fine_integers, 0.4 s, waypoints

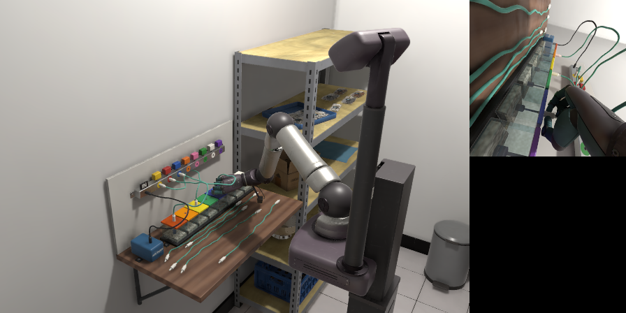R 669 -154 955, 92 3 -40, 4 99 15, 0, tips 16 35 106, 19 55 108, 7 45 63, -10 42 56, -22 42 51. Base. Camera -328 1153 1854, 51 -76 -41, -83 -56 0
66860,-15407,95509,1322,19821,1255,0,1572,3547,10587,1889,5513,10832,664,4493,6296,-967,4235,5601,-2218,4162,5095,0,0,0

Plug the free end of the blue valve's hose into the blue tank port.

66647,-15610,95524,1321,19834,1224,997,1790,2885,10763,1783,6534,10777,665,4392,7452,-959,4069,6252,-2090,3900,5910,-3,-5,-1
